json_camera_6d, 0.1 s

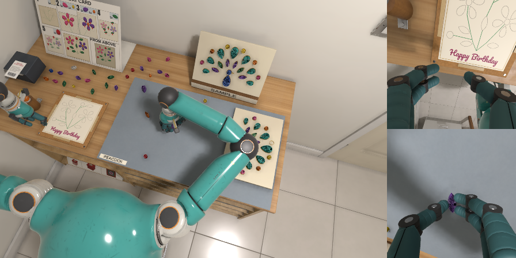R -85 -11 1035, -1 40 92, -93 32 -15, 8, tips 0 -13 145, 12 12 147, -12 12 146. L -632 -27 991, -1 39 92, 99 13 -5, 40, tips 0 29 145, 12 -28 147, -12 -28 147. Base. Camera 1812, 1 -40 -92
{"right": {"position": [-0.085, -0.011, 1.035], "rotation": [0.357, 0.858, -0.370, -0.934, 0.323, -0.151], "gripper": 0.008, "thumb": [0.000, -0.013, 0.145], "index": [0.012, 0.012, 0.147], "middle": [-0.012, 0.012, 0.146]}, "left": {"position": [-0.632, -0.027, 0.991], "rotation": [0.143, -0.910, 0.389, 0.990, 0.134, -0.050], "gripper": 0.040, "thumb": [0.000, 0.029, 0.145], "index": [0.012, -0.028, 0.147], "middle": [-0.012, -0.028, 0.147]}, "base": [0.000, 0.000, 0.000]}

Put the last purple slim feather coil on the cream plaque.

{"right": {"position": [-0.029, 0.011, 1.026], "rotation": [0.290, 0.875, -0.388, -0.957, 0.263, -0.122], "gripper": 0.000, "thumb": [0.000, -0.008, 0.143], "index": [0.012, 0.007, 0.145], "middle": [-0.012, 0.008, 0.145]}, "left": {"position": [-0.632, -0.028, 0.991], "rotation": [0.143, -0.910, 0.389, 0.990, 0.134, -0.050], "gripper": 0.040, "thumb": [0.000, 0.030, 0.146], "index": [0.012, -0.028, 0.147], "middle": [-0.012, -0.028, 0.147]}, "base": [0.000, 0.000, 0.000]}
